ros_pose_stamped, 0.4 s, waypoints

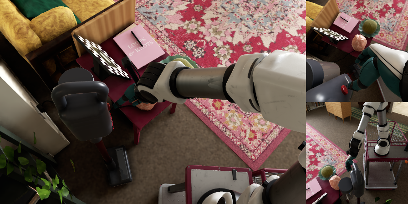R 590 -423 982, 64 19 -74, -47 -66 -58, 61, tips 14 9 125, 21 85 126, 4 85 125, -12 85 122. Camera 532 -116 1662, -4 -41 -91, -100 -4 7
pose: {position: {x: 0.5903, y: -0.4228, z: 0.9825}, orientation: {x: -0.867, y: 0.346, z: -0.282, w: 0.222}}
gripper: {position: 0.0609}
thumb: {thumb_x: 0.0144, thumb_y: 0.0089, thumb_z: 0.1247}
index: {index_x: 0.0210, index_y: 0.0847, index_z: 0.1258}
middle: {middle_x: 0.0040, middle_y: 0.0849, middle_z: 0.1254}
ring: {ring_x: -0.0124, ring_y: 0.0854, ring_z: 0.1218}

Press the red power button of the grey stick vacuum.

pose: {position: {x: 0.6033, y: -0.4188, z: 0.9825}, orientation: {x: -0.867, y: 0.346, z: -0.282, w: 0.222}}
gripper: {position: 0.0613}
thumb: {thumb_x: 0.0146, thumb_y: 0.0086, thumb_z: 0.1247}
index: {index_x: 0.0210, index_y: 0.0848, index_z: 0.1258}
middle: {middle_x: 0.0040, middle_y: 0.0846, middle_z: 0.1254}
ring: {ring_x: -0.0125, ring_y: 0.0850, ring_z: 0.1218}
